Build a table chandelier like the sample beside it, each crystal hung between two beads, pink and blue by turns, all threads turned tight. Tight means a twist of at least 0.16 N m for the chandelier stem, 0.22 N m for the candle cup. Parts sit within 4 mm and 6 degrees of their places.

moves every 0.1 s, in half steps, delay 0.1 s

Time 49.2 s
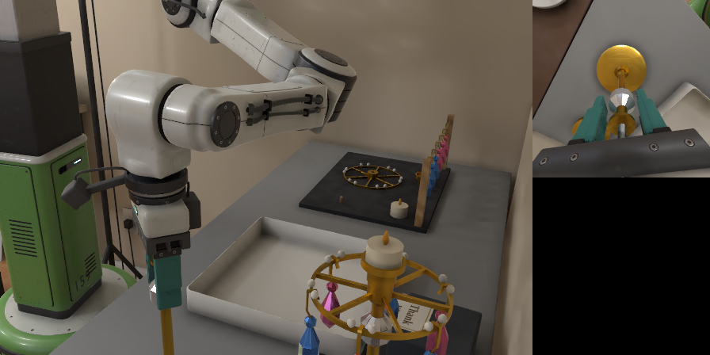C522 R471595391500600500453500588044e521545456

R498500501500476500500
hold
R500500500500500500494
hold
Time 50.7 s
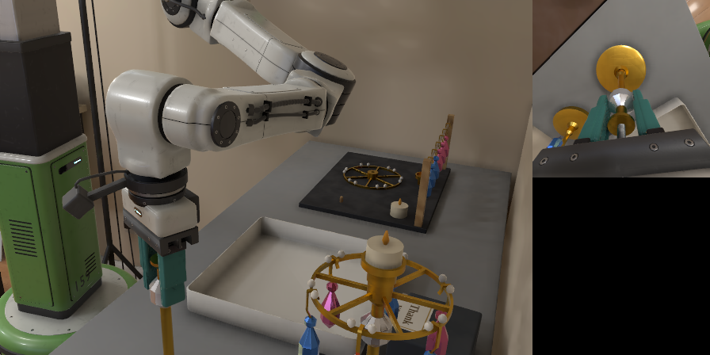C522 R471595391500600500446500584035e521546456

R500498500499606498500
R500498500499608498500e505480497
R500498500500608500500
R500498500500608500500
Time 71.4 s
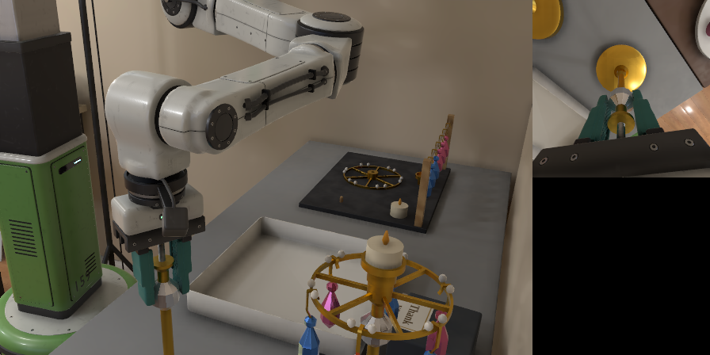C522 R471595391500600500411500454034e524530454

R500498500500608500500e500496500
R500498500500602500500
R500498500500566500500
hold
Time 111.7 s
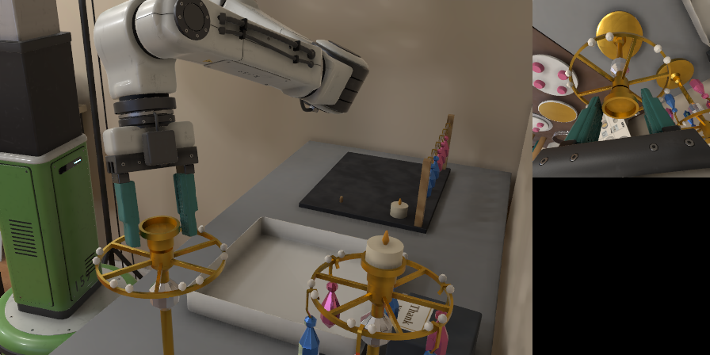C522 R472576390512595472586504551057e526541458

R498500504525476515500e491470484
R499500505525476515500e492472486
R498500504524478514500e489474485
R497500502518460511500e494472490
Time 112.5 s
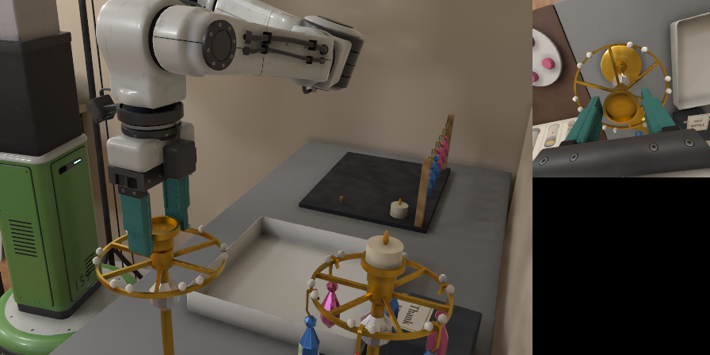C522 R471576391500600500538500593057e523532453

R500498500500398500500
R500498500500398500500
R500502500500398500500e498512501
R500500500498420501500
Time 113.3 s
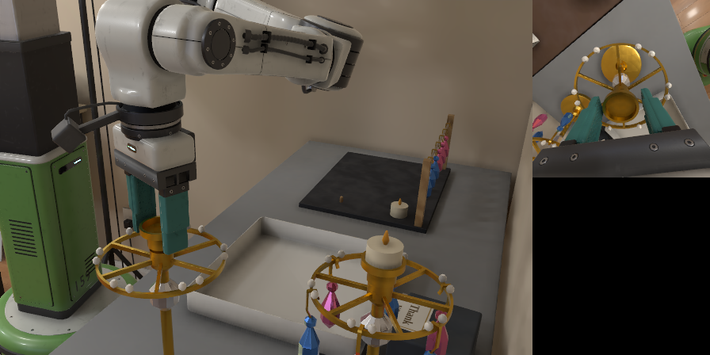C522 R471576391501600500433500575057e522532453

hold
R498500501500500500500
R500500500
hold
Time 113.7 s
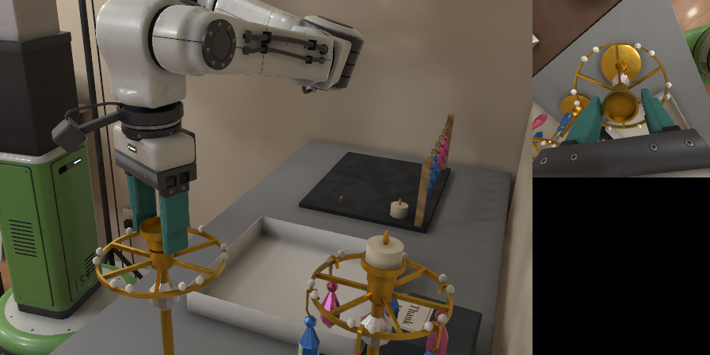C522 R471576391500600500434500575057e523532453

hold
hold
R500498500500500500494
R500498500500500500494
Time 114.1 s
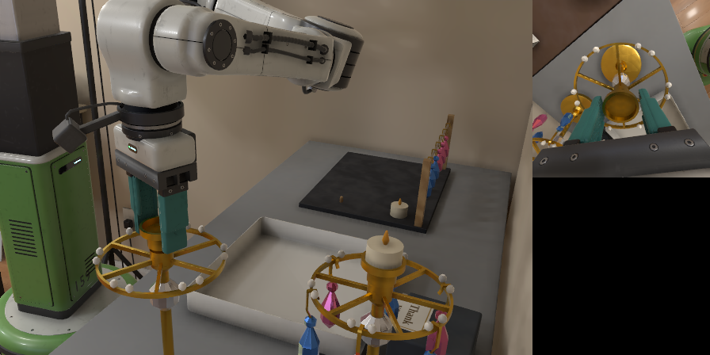C522 R471576391500600500434500575048e523532453

R500500500500500500494
R498500501
R498500501500500500494
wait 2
R498502501
R498502501500508500500
R498504501500546500500
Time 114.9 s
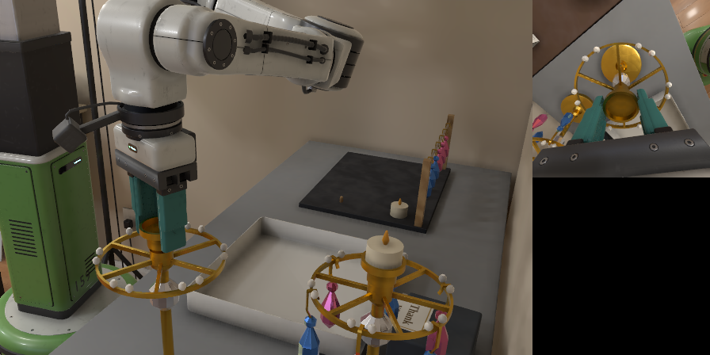C522 R471576391500600500434500575046e523532453

R498504501500588500500e502490499
R498504501500612500500
R498504501500616500500
R498504501500616500500e502488499
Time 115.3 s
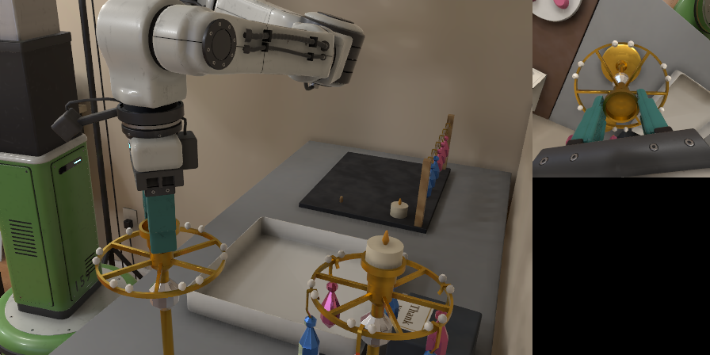C522 R471576391500600500480500598046e523530453

R498504501500616500500
R498502501500616500500
R498502501500616500500e503492501
R498502501502616499500
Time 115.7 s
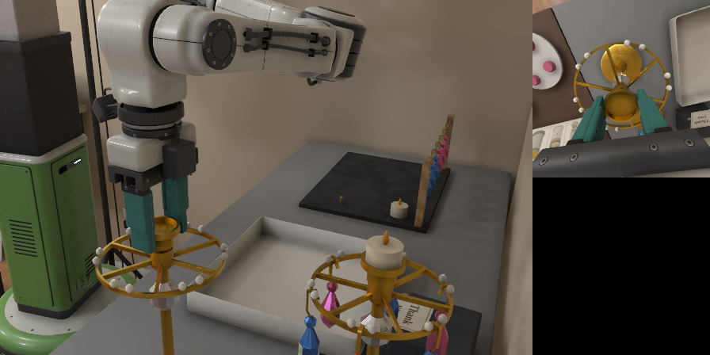C522 R471576391500600499559500581046e524528454

R498502501502618499500e499490498
R499502503500618500500
R499502503500616500500e503490501
R498502501502614499500
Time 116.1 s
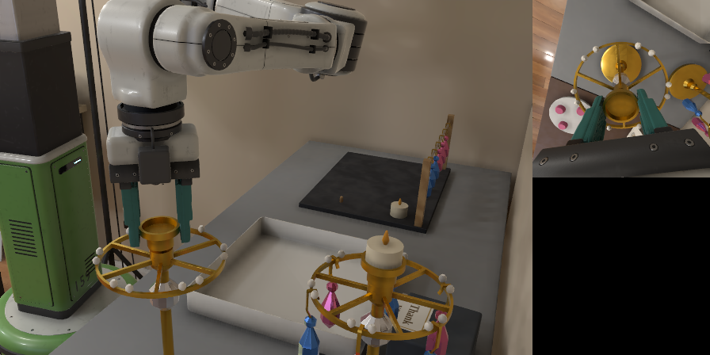C522 R471576391500600499600500510046e524527454

R498502501502616499500
R499502503502616499500e499492498
R499502503500616500500
R501502502500616500500
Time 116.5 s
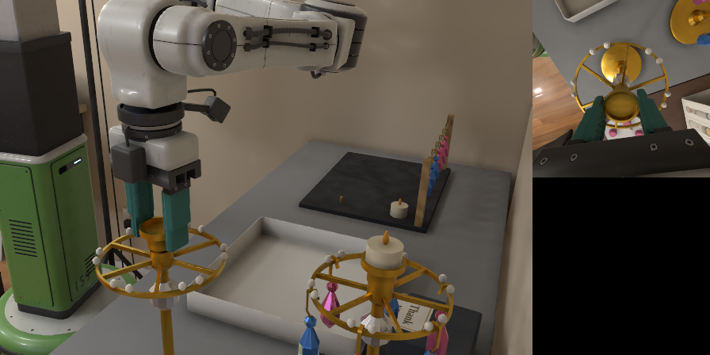C522 R471576391500600500574500433046e524525453

R500502500500616500500e499494498
R500502500500616500500
R500502500500616500500e499492498
R500502500500614500500
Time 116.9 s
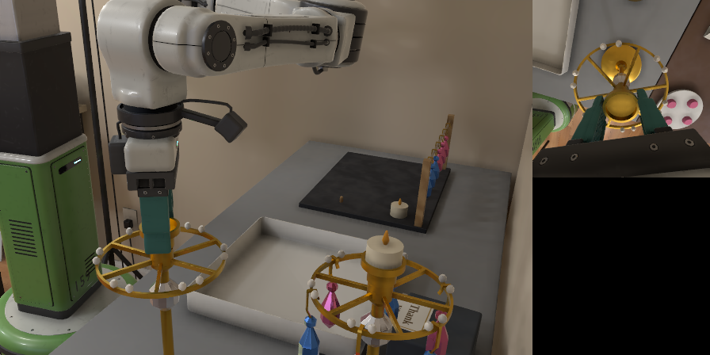C522 R471576391500600500500500400046e524524453

R500502500500614500500
R501502502500616500500e504492502
R500502500500616500500
R500502500500614500500
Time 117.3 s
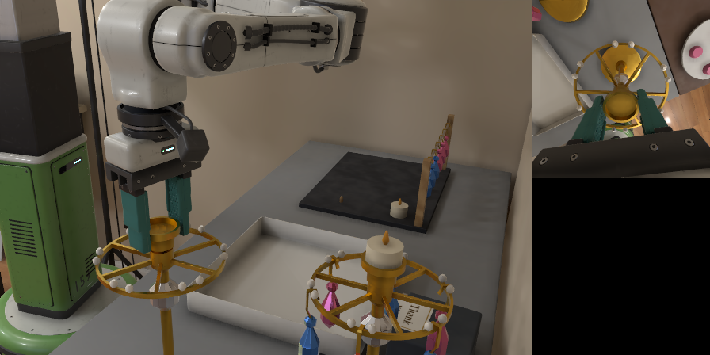C522 R471576391500600500426500433046e524523454

R500502500500614500500e500496500
R500502500500616500500
R500502500500608500500
R500502500500568500500
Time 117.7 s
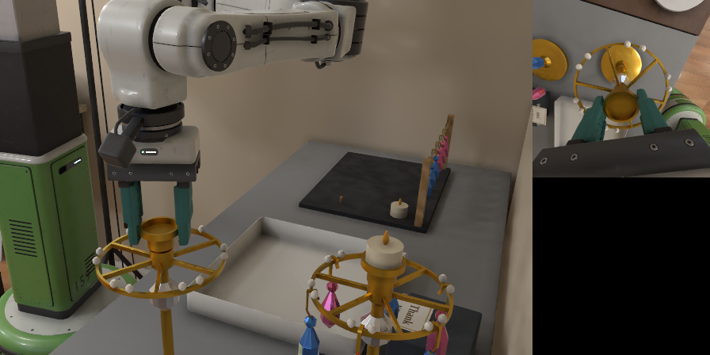C522 R471576391500600500401500510046e524522454

R498502501500526500500
hold
hold
R500502500500500500510
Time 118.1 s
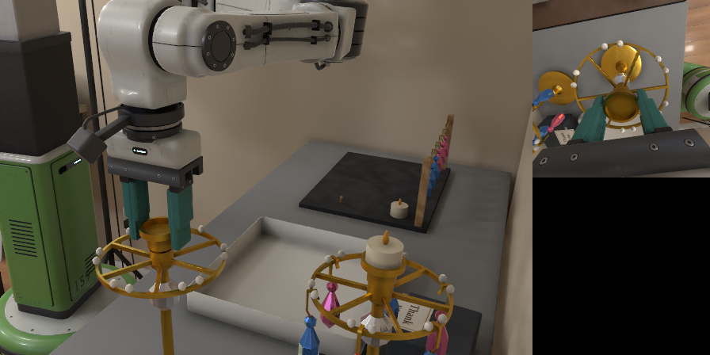C522 R471576391500600500408500540046e524522454

R500502500500500500509
hold
hold
R500498500500492500500
R498498501500454500500e499492498
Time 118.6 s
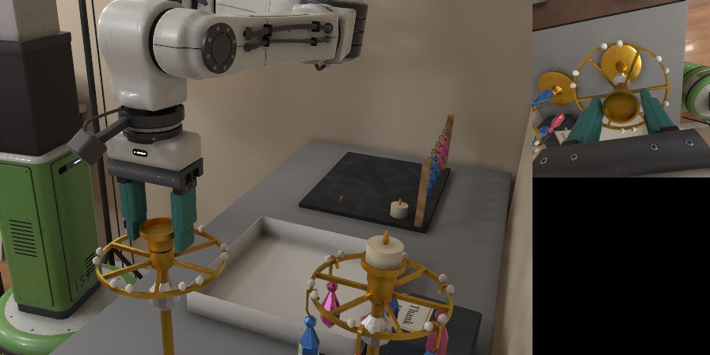C522 R471577391500600500408500540055e524522454

R500498500500414500500
R500498500500394500500
R500500500500390500500e501506502
R500500500500388500500
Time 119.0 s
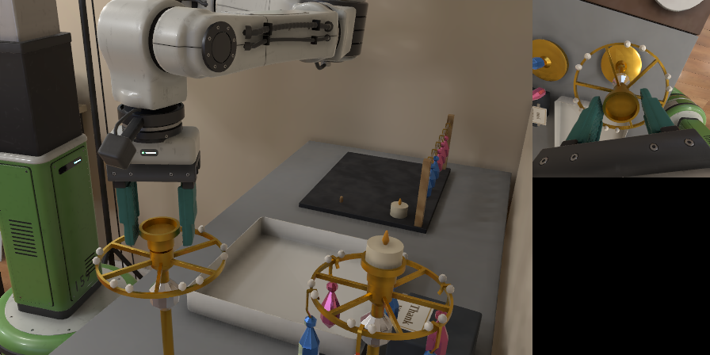C522 R471576391500600500401500490055e524522454

R500498500499388498500e501502502
R498500501499388498500
R498500501500390500500e500500500
R500500500500390500500
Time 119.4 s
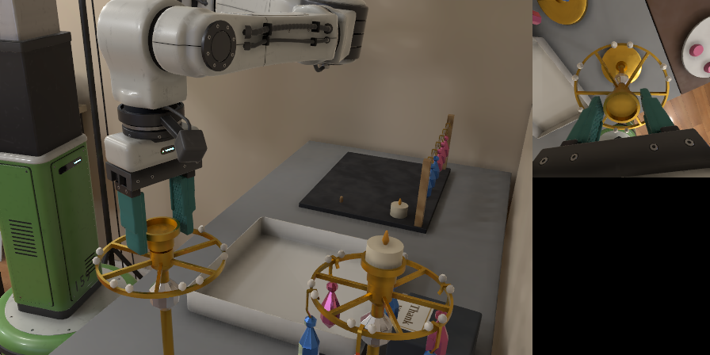C522 R471576391501600500439500421055e524523454

R502498499500388500500
R498500501500388500500e501506502
R500500500500388500500
R500498500500390500500e500500500
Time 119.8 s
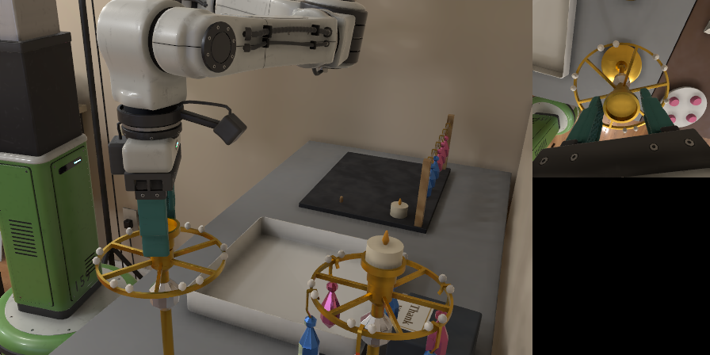C522 R471577391500600500515500401055e524524453

R500500500500390500500
R500500500500388500500
R500500500500388500500e501506502
R498500501500390500500
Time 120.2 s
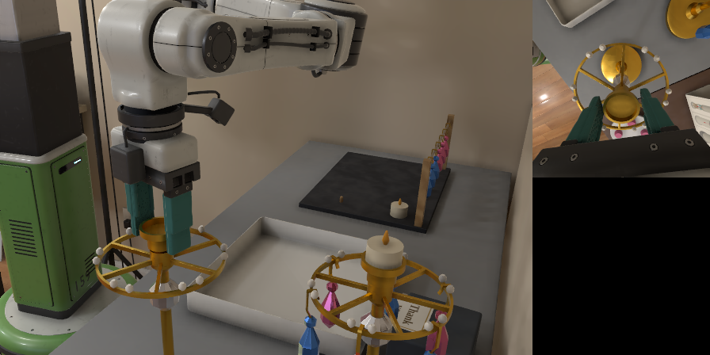C522 R471576391500600500582500443055e524525454

R498498501500390500500
R498500501500388500500e501504502
R500500500500388500500
R502498499500388500500
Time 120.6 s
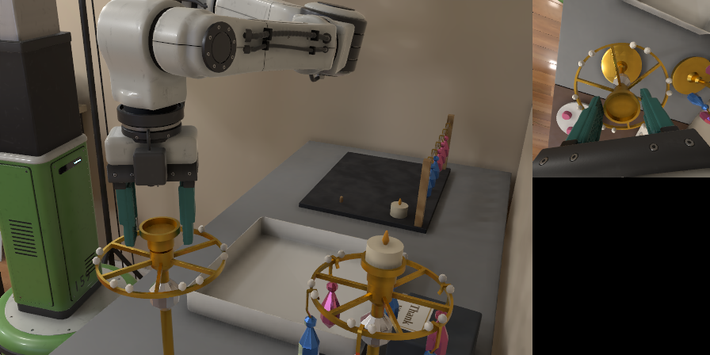C522 R471577391500600500598500519055e524527454

R500500500500390500500
R500500500500390500500e501506502
R500500500500388500500
R500498500500388500500
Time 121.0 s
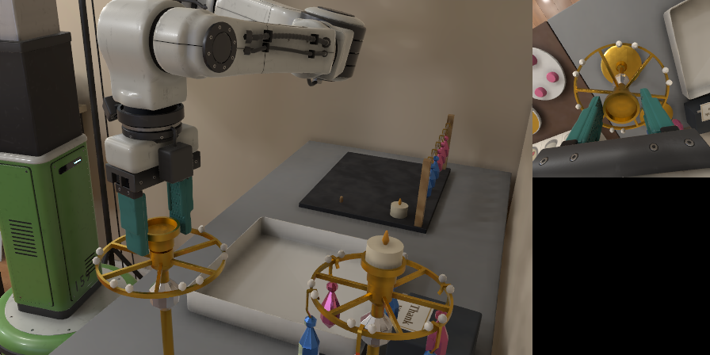C522 R471577391500600500554500584055e524528454

R498500501500396500500
R498500501500434500500e501502502
hold
R500498500499496498500
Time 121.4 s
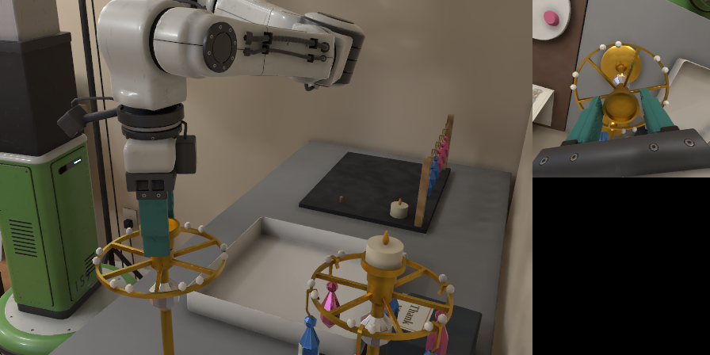C522 R471577391500600500488500599055e523530453

R500498500500500500494
hold
hold
R500500500
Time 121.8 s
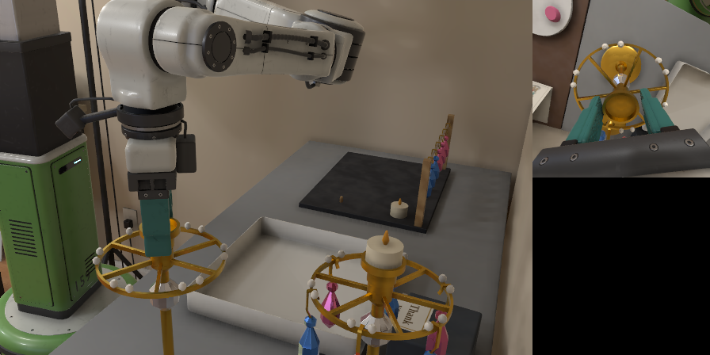C522 R471576391500600500487500599055e523530453

R500500500500500500494
R500500500500500500494
R500500500500500500494
hold
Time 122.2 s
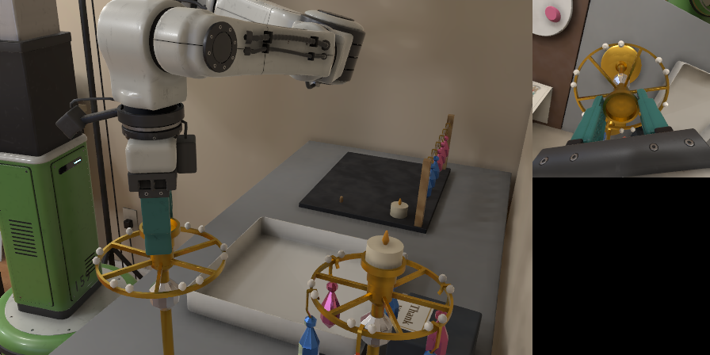C522 R471576391500600500487500599046e523530453

R500500500500500500494
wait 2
R501500502499544498500
R501500502499590498500
R500500500500610500500e503490501
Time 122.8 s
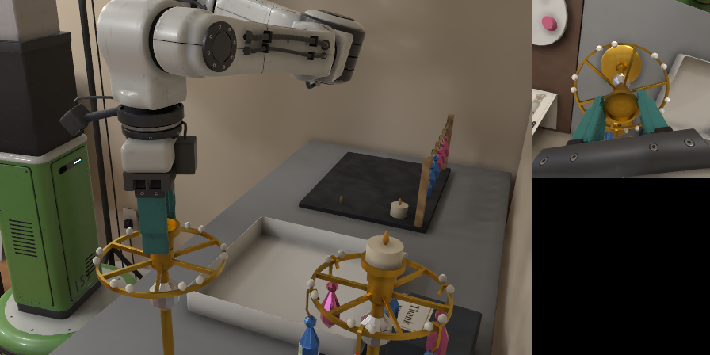C522 R471576391500600500508500600046e523530453

R500500500500610500500
R500500500500610500500
R500500500500612500500e503490501
R500500500500612500500
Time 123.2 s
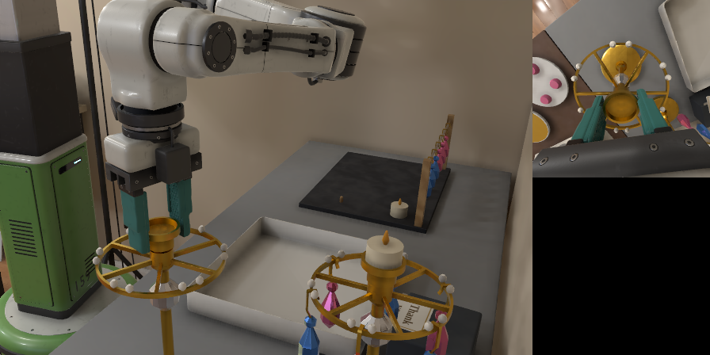C522 R471576391500600500577500564046e524528454

R500500500500612500500
R498498501500612500500e503488501
R498498501500610500500
R500498500500610500500
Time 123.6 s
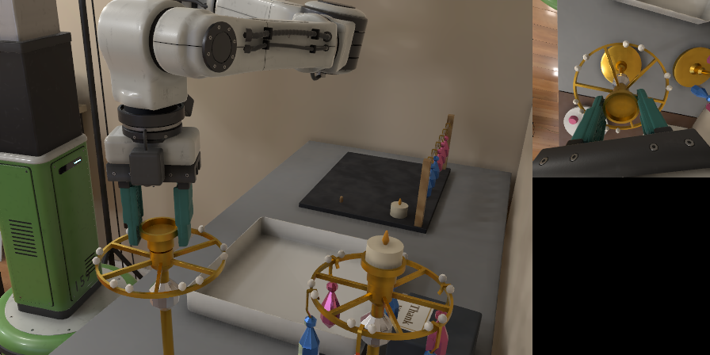C522 R471577391500600500599500488046e524526454

R500498500500612500500e499492498
R498498501500612500500
R498498501500612500500
R498498501500612500500e499492498
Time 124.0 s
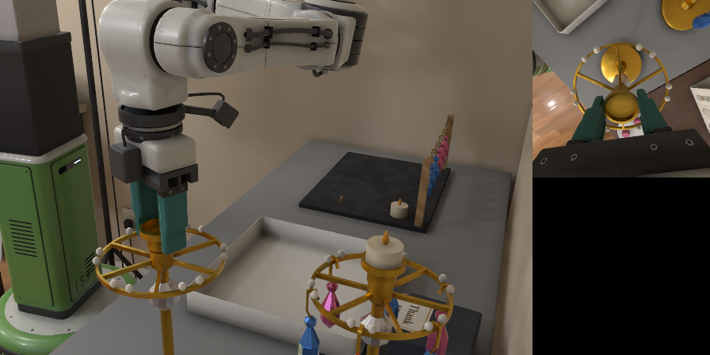C522 R471577391500600500560500420046e524525454

R498498501500612500500
R498498501500610500500
R498498501500610500500e499492498
R498498501500612500500
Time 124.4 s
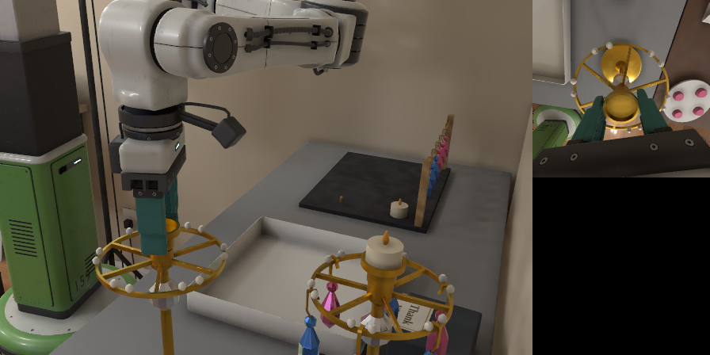C522 R471577391500600500484500401046e524524454

R498498501500612500500
R498498501500612500500e499490498
R498498501500612500500
R498498501500612500500
